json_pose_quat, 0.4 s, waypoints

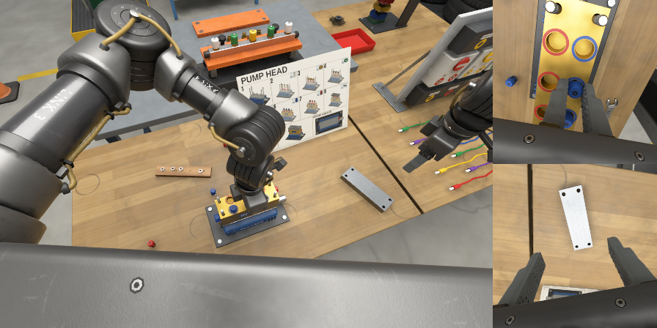R 441 -417 252, 1 0 -100, -69 72 -1, 76. L 338 6 155, 0 0 -100, -92 -39 0, 18. Base. Head 3 60. Camera 117 3 751, 50 3 -87, 5 -100 0
{"right": {"position": [0.441, -0.417, 0.252], "rotation": [0.005, -0.373, 0.928, -0.001], "gripper": 0.076}, "left": {"position": [0.338, 0.006, 0.155], "rotation": [0.001, -0.833, 0.553, 0.000], "gripper": 0.018}, "base": [0.000, 0.000, 0.000], "head": [0.050, 1.051]}

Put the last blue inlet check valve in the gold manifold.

{"left": {"position": [0.338, 0.006, 0.159], "rotation": [0.000, -0.834, 0.552, 0.000], "gripper": 0.031}}
